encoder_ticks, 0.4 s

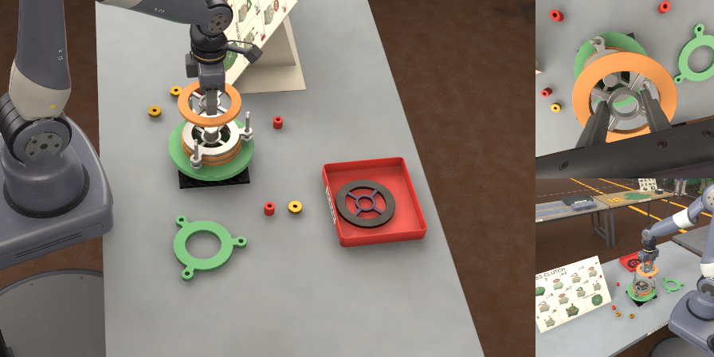R joints -1 18 106 -1 55 19, 406 5 1014, 0 -1 -100, -30 -95 1, 42. Torso joints 541. Base. Camera -95 -1137 2277, 31 56 -77, 90 -44 5
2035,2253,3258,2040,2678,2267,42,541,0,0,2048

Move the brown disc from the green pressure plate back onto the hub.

1992,2363,3269,2043,2556,2309,33,541,0,0,2048
